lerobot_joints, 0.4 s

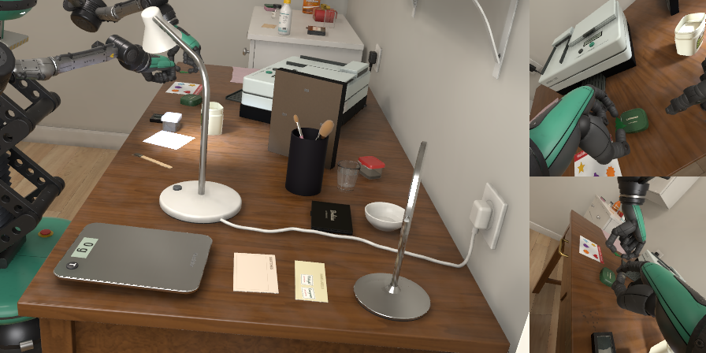R joints 39 43 -54 112 62 -35 -15, 466 8 70, 19 35 -92, 43 81 40, 0, tips 33 78 95, 29 110 121, 5 40 64, -10 37 59, -22 38 55. L joints 34 39 -34 115 30 -77 38, 515 147 84, -2 -7 -100, -99 11 1, 12, tips 17 -27 107, 18 -64 108, 7 -44 66, -10 -41 59, -21 -41 53. Torso joints 226. Base. Camera 703 -1548 529, 4 91 -41, 100 0 9
{"right_j1.pos": 38.7, "right_j2.pos": 42.8, "right_j3.pos": -53.7, "right_j4.pos": 111.7, "right_j5.pos": 62.1, "right_j6.pos": -34.7, "right_j7.pos": -15.5, "right_grip.pos": 0, "right_thumb_x.pos": 32.7, "right_thumb_y.pos": 78.1, "right_thumb_z.pos": 94.7, "right_index_x.pos": 28.7, "right_index_y.pos": 109.7, "right_index_z.pos": 121.4, "right_middle_x.pos": 5.3, "right_middle_y.pos": 40.0, "right_middle_z.pos": 64.2, "right_ring_x.pos": -9.8, "right_ring_y.pos": 37.4, "right_ring_z.pos": 58.7, "right_little_x.pos": -21.9, "right_little_y.pos": 37.8, "right_little_z.pos": 54.8, "left_j1.pos": 33.6, "left_j2.pos": 39.4, "left_j3.pos": -34.1, "left_j4.pos": 115.2, "left_j5.pos": 30.1, "left_j6.pos": -77.5, "left_j7.pos": 38.3, "left_grip.pos": 13, "left_thumb_x.pos": 17.3, "left_thumb_y.pos": -26.6, "left_thumb_z.pos": 107.2, "left_index_x.pos": 17.9, "left_index_y.pos": -63.6, "left_index_z.pos": 108.2, "left_middle_x.pos": 6.7, "left_middle_y.pos": -44.4, "left_middle_z.pos": 66.2, "left_ring_x.pos": -9.7, "left_ring_y.pos": -41.2, "left_ring_z.pos": 59.0, "left_little_x.pos": -21.4, "left_little_y.pos": -41.1, "left_little_z.pos": 53.3, "t1.pos": 226.4, "forward.pos": 0.0, "left.pos": 0.0, "turn_left.pos": 0.0}

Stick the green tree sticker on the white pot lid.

{"right_j1.pos": 30.3, "right_j2.pos": 58.6, "right_j3.pos": -47.4, "right_j4.pos": 112.2, "right_j5.pos": 98.8, "right_j6.pos": -25.6, "right_j7.pos": -49.6, "right_grip.pos": 0, "right_thumb_x.pos": 33.1, "right_thumb_y.pos": 77.9, "right_thumb_z.pos": 95.2, "right_index_x.pos": 28.7, "right_index_y.pos": 109.0, "right_index_z.pos": 121.4, "right_middle_x.pos": 5.3, "right_middle_y.pos": 39.9, "right_middle_z.pos": 64.2, "right_ring_x.pos": -9.8, "right_ring_y.pos": 37.4, "right_ring_z.pos": 58.5, "right_little_x.pos": -21.7, "right_little_y.pos": 37.8, "right_little_z.pos": 54.8, "left_j1.pos": 38.6, "left_j2.pos": 28.1, "left_j3.pos": -41.9, "left_j4.pos": 112.1, "left_j5.pos": 21.9, "left_j6.pos": -82.9, "left_j7.pos": 42.5, "left_grip.pos": 0, "left_thumb_x.pos": 17.0, "left_thumb_y.pos": -27.9, "left_thumb_z.pos": 105.4, "left_index_x.pos": 17.8, "left_index_y.pos": -59.2, "left_index_z.pos": 106.0, "left_middle_x.pos": 6.7, "left_middle_y.pos": -44.4, "left_middle_z.pos": 66.1, "left_ring_x.pos": -9.8, "left_ring_y.pos": -41.3, "left_ring_z.pos": 58.8, "left_little_x.pos": -21.1, "left_little_y.pos": -41.1, "left_little_z.pos": 53.2, "t1.pos": 226.4, "forward.pos": 0.0, "left.pos": -0.2, "turn_left.pos": 0.0}
